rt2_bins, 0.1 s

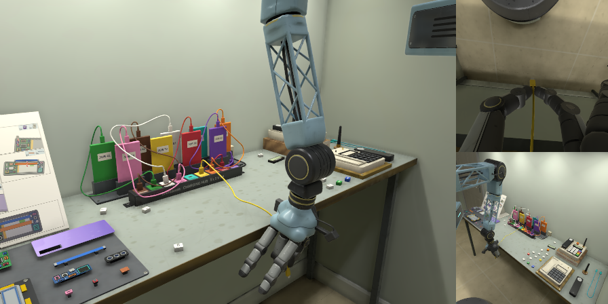R 308 376 724, 14 10 -99, -62 79 -1, 2, tips 0 -12 175, 30 126 156, 0 13 178, -30 128 154. Base. Camera -398 589 1231, 95 -9 -29, -9 -100 0

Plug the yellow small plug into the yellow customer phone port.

0 127 127 139 128 128 128 255 128 129 127 128 128 128 128 126 127 128 128 128 128 128 128
